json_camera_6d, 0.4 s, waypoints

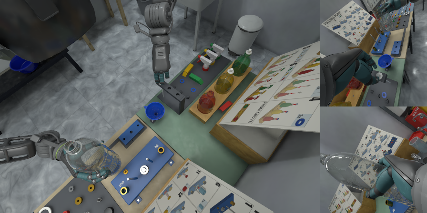R -182 159 467, 95 -31 -6, 27 89 -36, 74, tips 12 3 124, 21 92 125, 4 92 125, -12 95 122. L 1 -125 634, 9 41 91, -3 -91 41, 26, tips 15 -26 124, 24 -67 126, 6 -68 125, -10 -41 66. Base. Camera 710, -9 -41 -91
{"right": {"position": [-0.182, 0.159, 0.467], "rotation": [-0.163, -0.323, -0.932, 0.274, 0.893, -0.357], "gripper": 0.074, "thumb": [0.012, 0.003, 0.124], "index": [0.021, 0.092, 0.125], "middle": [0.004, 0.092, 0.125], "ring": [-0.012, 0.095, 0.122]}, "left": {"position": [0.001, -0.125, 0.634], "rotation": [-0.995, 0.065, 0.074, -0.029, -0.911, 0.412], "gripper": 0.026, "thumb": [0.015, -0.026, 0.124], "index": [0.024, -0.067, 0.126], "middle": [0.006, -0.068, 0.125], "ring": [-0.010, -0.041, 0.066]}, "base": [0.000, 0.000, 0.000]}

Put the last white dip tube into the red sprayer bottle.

{"right": {"position": [-0.182, 0.159, 0.466], "rotation": [-0.160, -0.325, -0.932, 0.274, 0.893, -0.358], "gripper": 0.059, "thumb": [0.015, 0.027, 0.123], "index": [0.021, 0.078, 0.126], "middle": [0.005, 0.084, 0.125], "ring": [-0.012, 0.092, 0.122]}, "left": {"position": [0.002, -0.115, 0.656], "rotation": [-0.996, 0.068, 0.061, -0.037, -0.908, 0.416], "gripper": 0.012, "thumb": [0.015, -0.032, 0.124], "index": [0.024, -0.058, 0.126], "middle": [0.006, -0.060, 0.125], "ring": [-0.010, -0.041, 0.066]}, "base": [0.000, 0.000, 0.000]}
